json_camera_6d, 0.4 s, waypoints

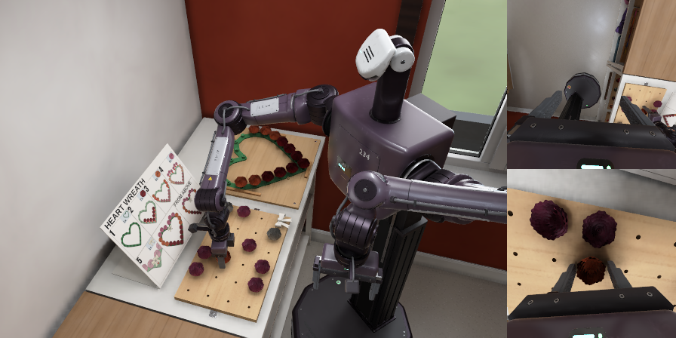R -104 302 1449, 4 74 68, 5 -68 73, 60. L 200 263 929, 4 73 68, -97 -14 21, 110. Base. Camera 1213, -4 -74 -67
{"right": {"position": [-0.104, 0.302, 1.449], "rotation": [-0.998, 0.000, 0.066, 0.049, -0.677, 0.734], "gripper": 0.060}, "left": {"position": [0.200, 0.263, 0.929], "rotation": [-0.247, 0.664, -0.706, -0.968, -0.138, 0.208], "gripper": 0.110}, "base": [0.000, 0.000, 0.000]}

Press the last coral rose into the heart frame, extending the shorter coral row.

{"right": {"position": [-0.104, 0.302, 1.449], "rotation": [-0.998, 0.002, 0.058, 0.041, -0.677, 0.735], "gripper": 0.035}, "left": {"position": [0.200, 0.263, 0.929], "rotation": [-0.248, 0.663, -0.707, -0.968, -0.137, 0.211], "gripper": 0.110}, "base": [0.000, 0.000, 0.000]}
